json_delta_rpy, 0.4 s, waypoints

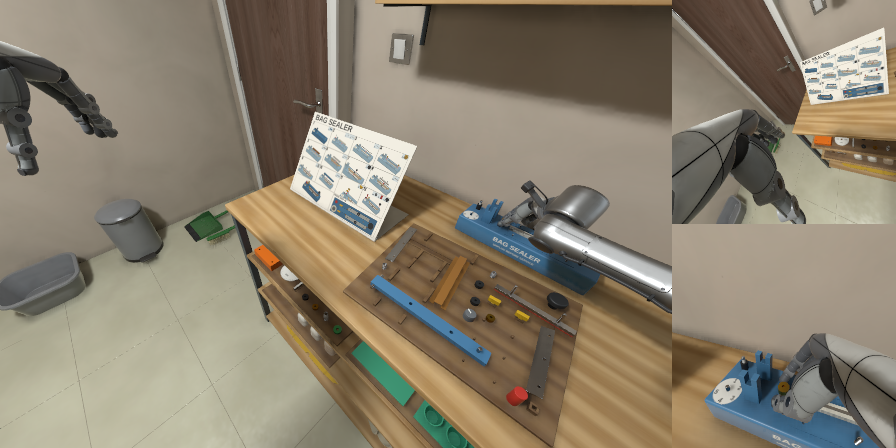R 760 -452 81, 37 35 -86, 72 -69 3, 9, tips 16 33 134, 16 70 135, 7 46 72, -11 44 65. L 472 399 414, 0 0 -100, -100 0 0, 104, tips 9 10 133, 25 -112 135, 6 -113 135, -11 -113 131. Base. Camera 138 5 569, 76 5 -65, 6 -100 0

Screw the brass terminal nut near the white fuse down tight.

{"right": {"position": {"x": 1.3, "y": -4.4, "z": 3.7}, "rotation": {"roll": 0.7, "pitch": -1.1, "yaw": 33.0}, "grip": 0.09, "thumb": {"thumb_x": 0.1, "thumb_y": -0.7, "thumb_z": 0.0}, "index": {"index_x": 0.0, "index_y": -1.0, "index_z": 0.3}, "middle": {"middle_x": -0.2, "middle_y": 2.1, "middle_z": 6.5}, "ring": {"ring_x": 0.0, "ring_y": -1.0, "ring_z": 6.0}}, "left": {"position": {"x": 0.3, "y": 0.1, "z": -0.1}, "rotation": {"roll": 0.1, "pitch": 0.0, "yaw": 0.0}}}
